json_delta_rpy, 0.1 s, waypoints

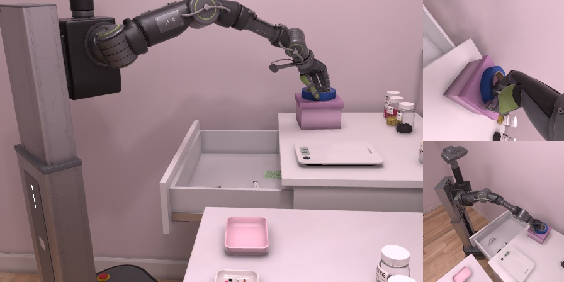R 684 -318 262, 21 -37 -90, 82 58 -4, 15, tips 16 32 114, 25 64 113, 7 63 113, -12 70 111, -28 62 99. Camera -473 -1260 605, 57 75 -32, 79 -61 -3

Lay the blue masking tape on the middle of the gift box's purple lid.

{"arm": {"position": {"x": -0.3, "y": -1.4, "z": 3.7}, "rotation": {"roll": 0.5, "pitch": -0.5, "yaw": -0.1}, "grip": 0.19, "thumb": {"thumb_x": 0.0, "thumb_y": -1.0, "thumb_z": -1.0}, "index": {"index_x": 0.0, "index_y": 1.0, "index_z": 0.0}, "middle": {"middle_x": 0.0, "middle_y": 2.0, "middle_z": 0.0}, "ring": {"ring_x": 0.0, "ring_y": 2.0, "ring_z": 0.0}, "little": {"little_x": 0.0, "little_y": 2.0, "little_z": 0.0}}}
